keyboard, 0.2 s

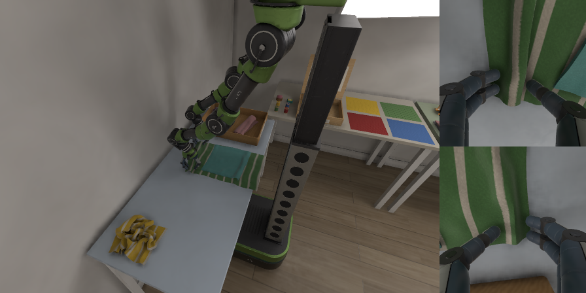R -139 939 1115, -14 99 3, -96 -15 22, 35, tips 0 -26 145, 12 26 146, -12 26 146. L -176 942 886, -3 100 1, 99 3 -16, 36, tips 0 27 145, 12 -26 146, -12 -26 146. Base. Camera 1760, 0 66 75, 100 0 0

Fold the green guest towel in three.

R> z3 thumb 0 -1 0 L> x1
